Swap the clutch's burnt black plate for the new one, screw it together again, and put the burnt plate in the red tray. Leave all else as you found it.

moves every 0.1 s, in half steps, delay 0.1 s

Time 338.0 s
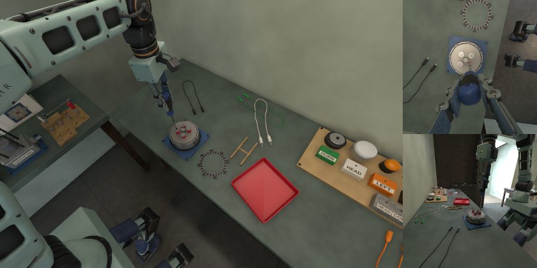C557 R462607353502600499460500408031e425529274

R499506503500616500500
R499506503500610500500
R498498501500570500500
R498490501501518502500
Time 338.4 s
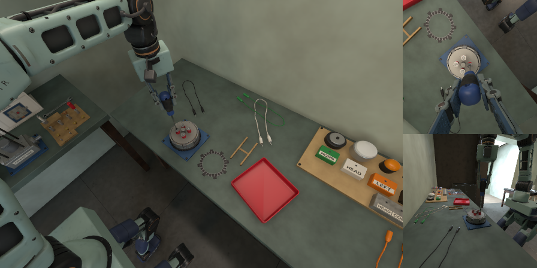C557 R462607353501600499407501464031e423529276

R500490500501456502500
R499494498501408502500
R499498498500386500500
R499498498500380500500
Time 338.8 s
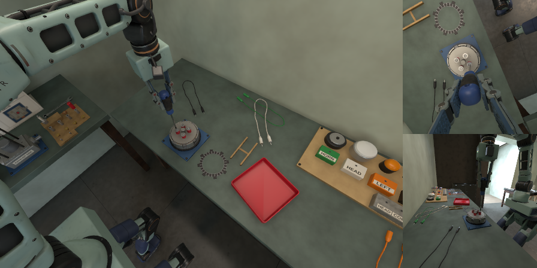C557 R462605353501600500429500430031e423529275

R499500498500380500500e516500489
R502500499500382500500
R502498499501380502500
R499498498501380502500
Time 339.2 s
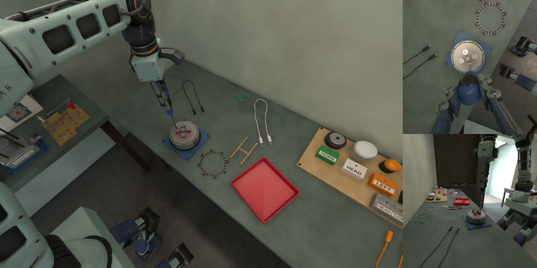C557 R462605353501600500511500401031e426529273

R501500497500380500500
R502500499500382500500
R503500501500382500500
R502498499500380500500
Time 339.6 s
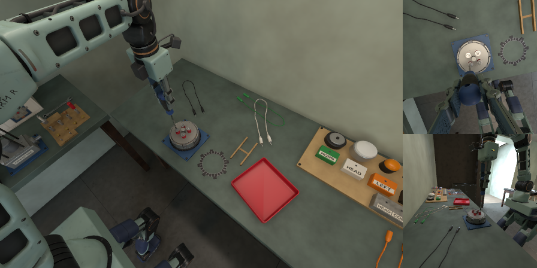C557 R462605352501600501585500447031e428529271

R502498499500380500500
R502500499501380502500
R503500501501380502500
R503498501500382500500
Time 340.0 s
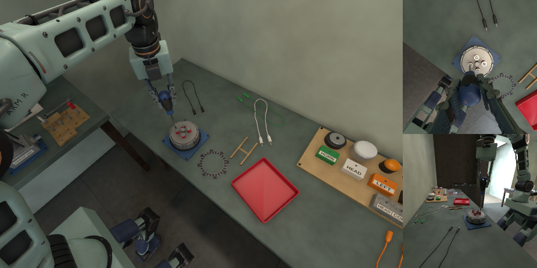C557 R462605352499600501594500533031e432529270

R500498500502382499500
R500500500501382502500
R501500502500382500500e529508497
R501500502500386500500
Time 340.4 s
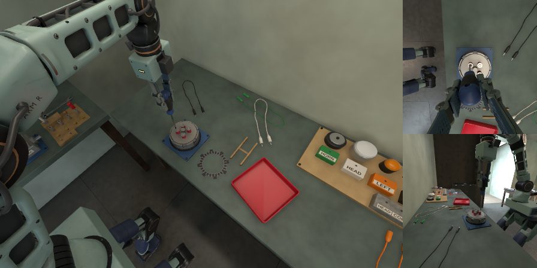C557 R463605352499600501543500590031e436530269

R500500500501400502500
R498500501501422502500
R501508502502456499500
R500516500
